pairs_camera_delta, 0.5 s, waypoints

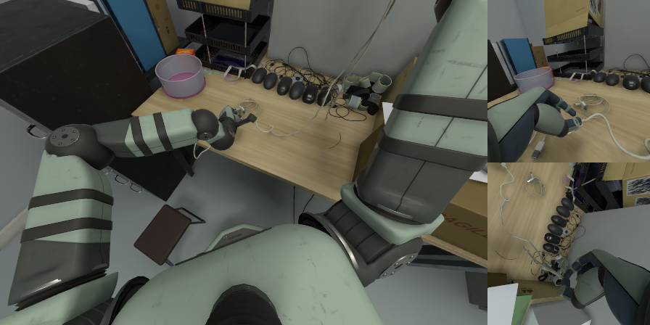R 312 -339 332, 55 60 57, -25 -54 80, 0, tips 13 33 91, 16 44 92, 5 38 53, -9 36 47. L -13 -163 599, 51 -6 86, 53 81 -25, 0, tips 14 -31 104, 14 -48 105, 6 -37 54, -8 -35 48. Camera 1283, 0 -48 -88

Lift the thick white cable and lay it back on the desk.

R: position x=+0 y=+0 z=+0 grip=+1 thumb thumb_x=+2 thumb_y=+8 thumb_z=-5 index index_x=+1 index_y=-7 index_z=-4 middle middle_x=+0 middle_y=+0 middle_z=+0 ring ring_x=+0 ring_y=-1 ring_z=+1 | L: thumb thumb_x=-1 thumb_y=-1 thumb_z=+1 index index_x=+0 index_y=+1 index_z=+1 middle middle_x=+0 middle_y=+1 middle_z=+9 ring ring_x=+0 ring_y=+2 ring_z=+8
